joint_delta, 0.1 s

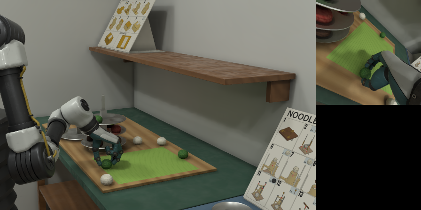R joints -15 16 119 -17 -85 61, 330 -372 39, 0 0 -100, 57 -82 0, 32, tips 15 23 124, 23 70 126, 6 70 125, -10 40 63, -21 39 57. Torso joints 388. Base. Camera -989 -723 540, 97 13 -22, 13 -99 1

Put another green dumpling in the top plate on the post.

R504510526510470496485t500505499i500497500m500496499r500500498l500501498 B500500500
